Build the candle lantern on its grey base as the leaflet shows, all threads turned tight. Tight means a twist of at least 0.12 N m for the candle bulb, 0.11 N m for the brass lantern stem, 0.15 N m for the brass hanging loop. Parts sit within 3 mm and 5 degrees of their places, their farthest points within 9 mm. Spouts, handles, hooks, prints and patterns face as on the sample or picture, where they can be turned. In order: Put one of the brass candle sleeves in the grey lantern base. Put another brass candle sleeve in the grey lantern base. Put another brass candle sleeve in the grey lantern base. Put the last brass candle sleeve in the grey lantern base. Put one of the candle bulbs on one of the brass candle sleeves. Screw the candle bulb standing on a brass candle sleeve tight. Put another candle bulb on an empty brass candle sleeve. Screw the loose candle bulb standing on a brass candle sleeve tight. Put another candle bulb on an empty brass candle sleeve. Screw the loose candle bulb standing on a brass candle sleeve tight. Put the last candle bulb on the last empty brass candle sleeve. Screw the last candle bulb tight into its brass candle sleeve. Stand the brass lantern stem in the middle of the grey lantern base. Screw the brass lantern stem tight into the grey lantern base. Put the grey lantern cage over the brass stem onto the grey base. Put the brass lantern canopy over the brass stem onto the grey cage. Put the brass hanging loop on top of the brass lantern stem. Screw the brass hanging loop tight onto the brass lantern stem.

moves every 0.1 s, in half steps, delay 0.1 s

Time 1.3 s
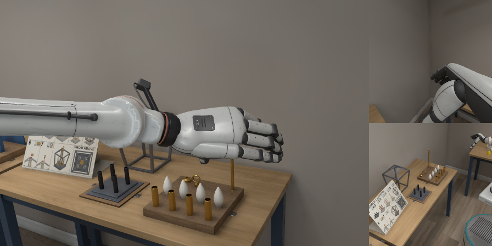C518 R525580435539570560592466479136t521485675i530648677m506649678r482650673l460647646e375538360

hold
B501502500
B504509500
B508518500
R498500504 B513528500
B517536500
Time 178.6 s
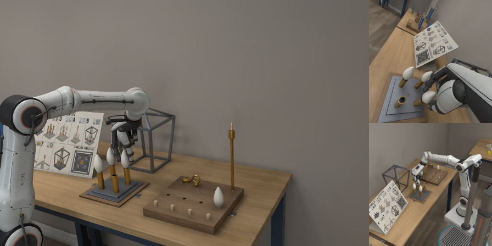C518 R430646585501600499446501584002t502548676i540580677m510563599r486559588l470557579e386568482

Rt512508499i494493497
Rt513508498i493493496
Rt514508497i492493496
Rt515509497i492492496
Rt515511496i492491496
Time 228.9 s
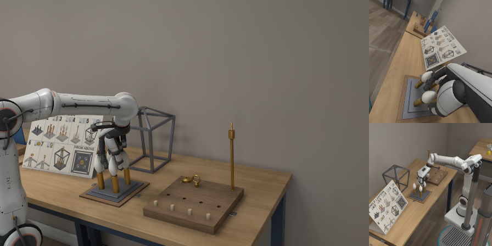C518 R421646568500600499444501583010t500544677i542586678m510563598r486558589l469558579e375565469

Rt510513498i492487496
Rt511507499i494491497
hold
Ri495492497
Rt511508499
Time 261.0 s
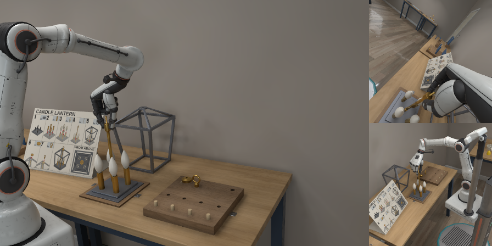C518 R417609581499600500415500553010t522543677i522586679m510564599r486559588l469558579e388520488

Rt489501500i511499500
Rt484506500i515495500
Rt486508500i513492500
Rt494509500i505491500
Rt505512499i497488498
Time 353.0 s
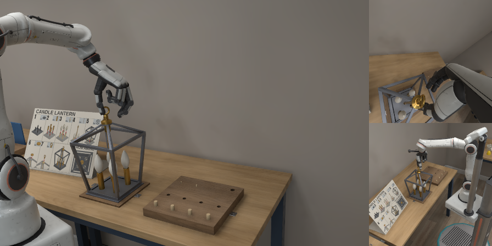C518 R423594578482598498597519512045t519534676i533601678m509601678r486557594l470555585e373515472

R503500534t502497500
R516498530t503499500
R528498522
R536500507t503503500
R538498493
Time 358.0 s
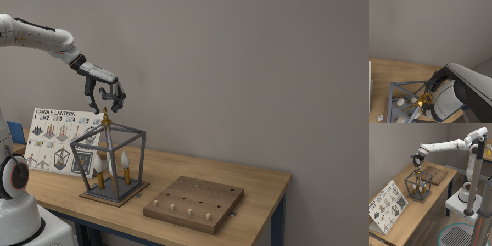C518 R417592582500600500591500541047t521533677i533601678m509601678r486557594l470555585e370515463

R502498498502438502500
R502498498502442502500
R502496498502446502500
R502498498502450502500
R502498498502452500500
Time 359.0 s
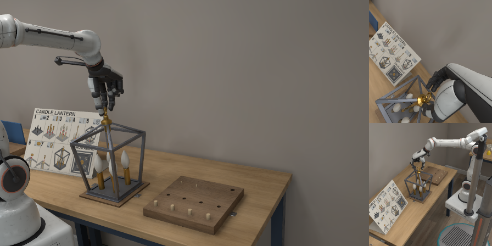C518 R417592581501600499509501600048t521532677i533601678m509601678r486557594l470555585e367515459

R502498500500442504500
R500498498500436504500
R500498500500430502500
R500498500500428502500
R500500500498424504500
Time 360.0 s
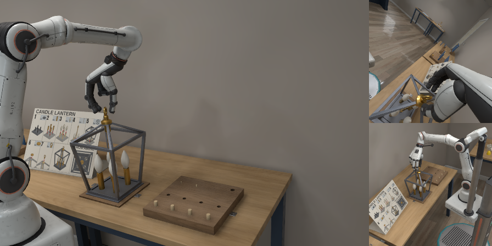C518 R416592581501600502406501534048t521532677i533601678m509601678r486557594l470555585e389520490

R500500500496482502500
hold
hold
hold
hold
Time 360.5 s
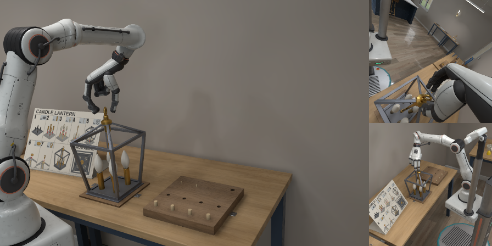C518 R416592581500600500401500514048t521532677i533601678m509601678r486557594l470555585e392524496

R498498496
hold
hold
hold
R502498494t500505500i500495500m500495500
R504498492
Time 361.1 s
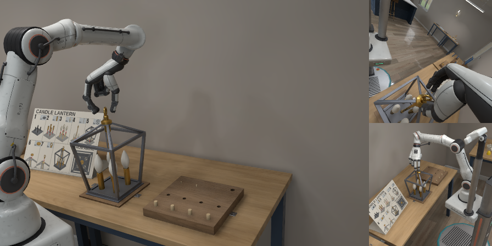C518 R416592581500600500401500514046t521533677i533600678m509600678r486557594l470555585e392523496

Rt500505500i500495500
Rt500504500i500495500m500495500
Rt500504500i500495500
Rt500504500i500495500m500495500
Rt500505500i500495500m500495500
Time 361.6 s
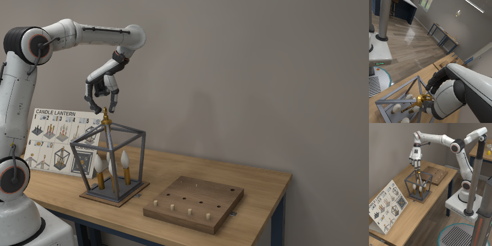C518 R417592581500600500401500514032t521540677i533592678m509593678r486557594l470555585e392523496

Rt500504500i500495500m500495500
Rt500504500i500494500m500495500
Rt500505500i500494500m500495500
Rt500505500i500494500m500495500
Rt500505500i500494500m500495500
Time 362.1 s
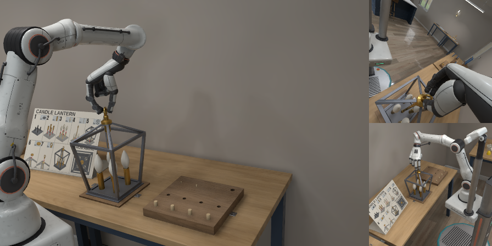C518 R417592581500600500401500514017t522547677i534584678m509585678r486557594l470555585e392523496

Rt500505500i500494500m500495500
Rt500505500i500494500m500495500
Rt500505500i500494500m500495500
Rt500505500m500495500
Rt500501499i500498499m500499499
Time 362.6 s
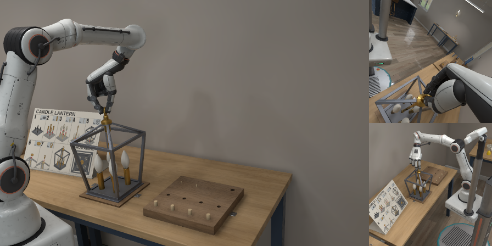C518 R417592581500600500401500514002t522553677i534575679m509578679r486557594l470555585e392523496

Rt501513496i498494497m500495497r500500498l500501498
Rt502524490i497488495m499489494r500500496l501500496
Rt503532486i496484493m499485492r500500496l501501496
Rt503530487r500500496l501501496
Rr500500496l501501496
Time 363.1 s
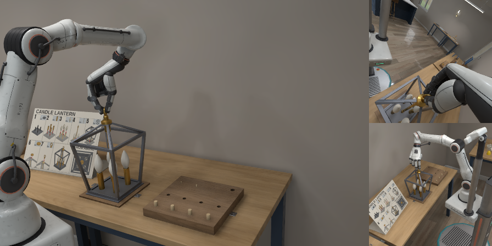C518 R417593581500600500401500514000t522556676i534574678m509577677r486557590l470556581e392523496

Rr500500496
Rt504529488r500501496l500501497
Rr500501496l500501497
hold
R500494496r499501496l500501497
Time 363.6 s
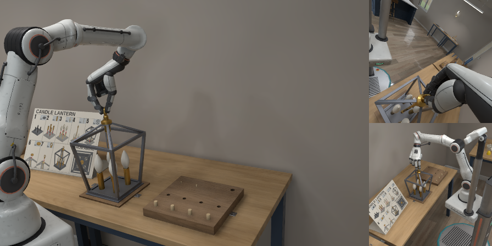C518 R417593581499600500401499514000t522556676i534573678m510577677r486558584l470558575e392523496

R500492496
hold
Rr500502498l500501499
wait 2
R500492496500524498500r499502499
R500492496500548498500
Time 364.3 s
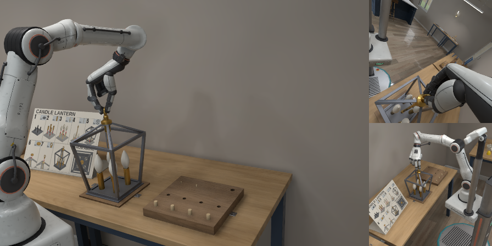C518 R417593581500600500401500514000t522556676i534573678m510577677r486560580l469560572e392523496

R500492496502558498500
R500492496502558498500
R502492496502558498500
R502492496502558498500
R500492496502556498500
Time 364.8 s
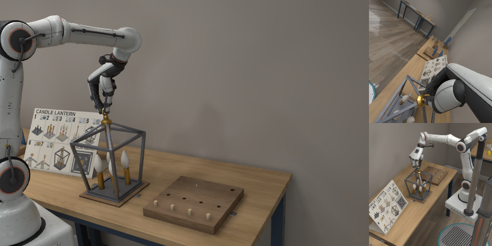C518 R417593581499600499420500560000t521556676i534573678m510577677r485561579l469560572e385518483

R500492496502558498500
R500492496500558498500
R500492496500558496500
R500492496500558496500
R500492494502560498500
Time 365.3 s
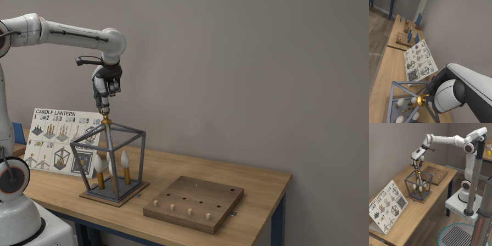C518 R417593581499600499462500592000t521556676i534573678m510578677r485561579l469560572e375515470

R500492496502556498500t506529488i496486494m498483492
R500492496500556496500
R500494496498548496500
R500494496500540498500
R500494496500536498500
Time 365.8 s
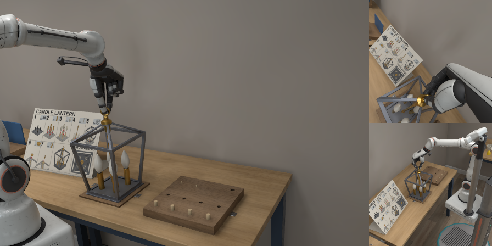C518 R417593581500600500512500599000t521556676i534573678m511579678r485561579l469560572e367515459

R500494496498534498500
R500494496498534500500
R500494498498536500500
R500494498498536498500
R500494498498534498500t507529488m497482491
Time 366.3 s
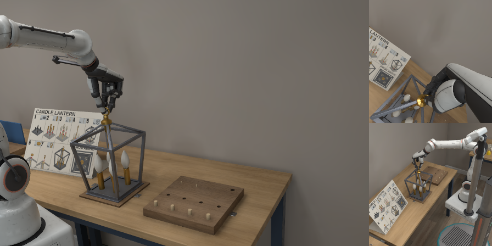C518 R417593581500600500544500590000t521556676i533572677m511579678r485561579l469560572e366515455

R500494498498534500500
R500494498498532500500
R500494498498520500500
R500494498498508500500
Rt508530488i497488495
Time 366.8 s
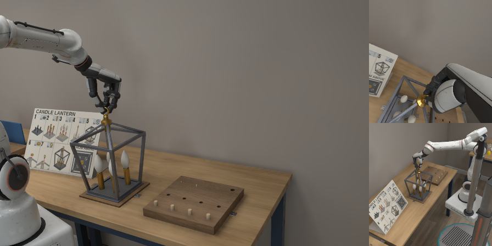C518 R418592581500600500567500574000t521556676i533572677m511579678r485561579l469560572e368515455

hold
hold
hold
Rt506523491i497490496m498486493
Rt502508498i499497499m499495498
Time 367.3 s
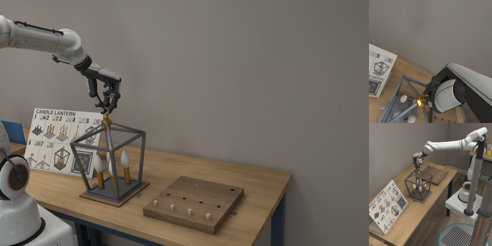C518 R418592581501600500567500574000t521556676i534573678m510578678r485561579l469560572e368515456

Rt500499500i500501500m500501500
Rt500499500i500501500m500501500
Rt500499500i500502500m500502500
Rt500499499i500502499m500502499
Rt500495499i500507499m500505499r500499502l500499502
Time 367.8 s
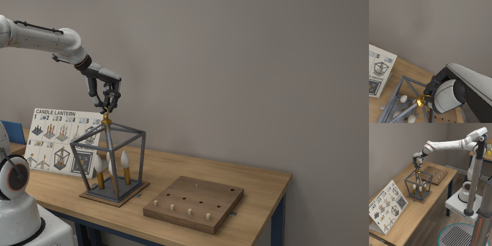C518 R418592581500600500567500574004t521553677i534575678m511581678r485561579l469560572e368515456

Rt501488500i500514500m499510500l500500504
Ri500513501m499508501r500497508l500498505
Rt500494501r500498505l502497508
Rr501496506
Rt500501500r501498505l501500503
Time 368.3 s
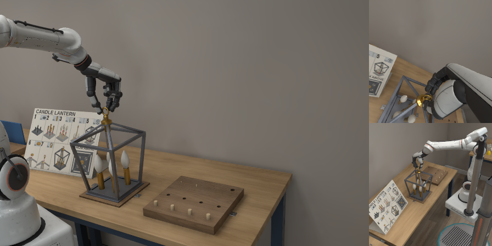C518 R418592581500600499567500574027t521542677i534589678m510590678r486558586l469557580e368515456

Rl500500503
R500498498m499500500r500500503
Rr499501502
Rr499501502l501499501
Rr500501502
hold
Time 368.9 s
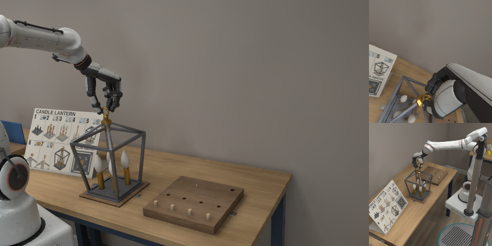C518 R417592581500600499567500574026t521542677i534590678m509590678r486557592l470556584e368515456

hold
hold
hold
R502502498
R502502500
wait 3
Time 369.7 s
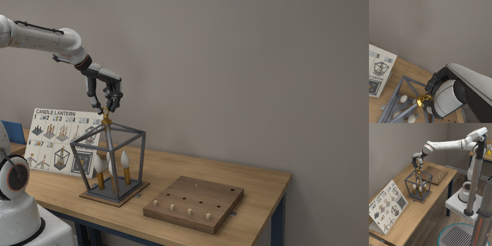C518 R418592582500600499567500574026t521542677i534590678m509590678r486557593l470555584e368515456

R500474498
R500450496
R498432492
R496426488
R494432480
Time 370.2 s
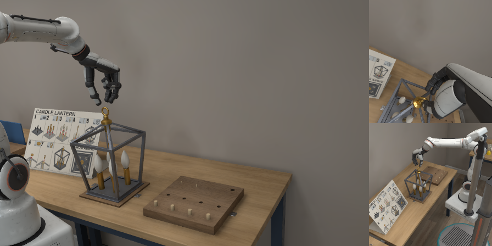C518 R417581581500600500568500574026t521542677i534590678m509590678r486557593l470555584e367515455

R492444472500500500500
R490456472
R490468476
R496484486
hold
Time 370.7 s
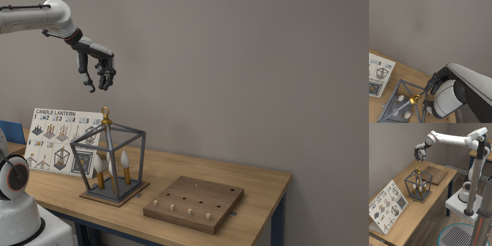C518 R415568574500600500568499574026t521542677i534590678m509590678r486557593l470555584e365516448

hold
hold
hold
hold
hold
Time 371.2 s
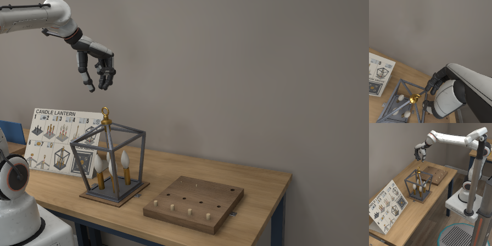C518 R415568575500600500568500574026t521542677i534590678m509590678r486557593l470555584e366516449

hold
hold
hold
hold
hold
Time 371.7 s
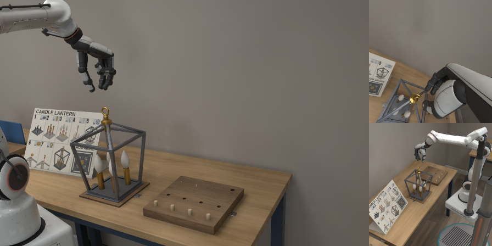C518 R415568575500600500568500574026t521542677i534590678m509590678r486557593l470555584e365516449

done
